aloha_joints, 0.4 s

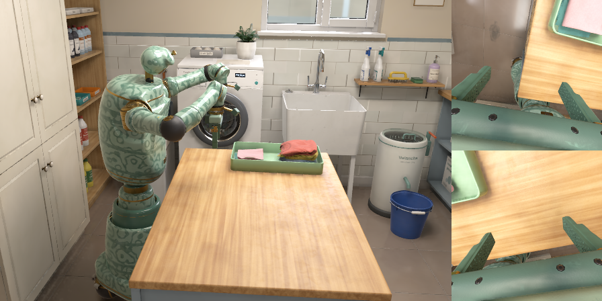R joints 108 53 -76 118 151 -132 -64, 430 -227 183, 1 0 -100, 1 -100 0, 110. L joints 116 42 -83 119 150 -122 -60, 415 156 191, 1 -1 -100, -1 -100 1, 110. Torso joints 259. Base. Camera 584 -1883 778, -6 93 -36, 100 7 1
[2.019, 0.736, -1.448, 2.072, 2.610, -2.132, -1.048, 1.00, 1.886, 0.924, -1.326, 2.067, 2.639, -2.303, -1.123, 1.00, 0.259, 0.000, 0.000, 0.000]

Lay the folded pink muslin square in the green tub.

[2.024, 0.742, -1.451, 2.077, 2.621, -2.135, -1.045, 1.00, 1.898, 0.920, -1.338, 2.068, 2.655, -2.308, -1.113, 1.00, 0.259, 0.000, 0.000, 0.000]
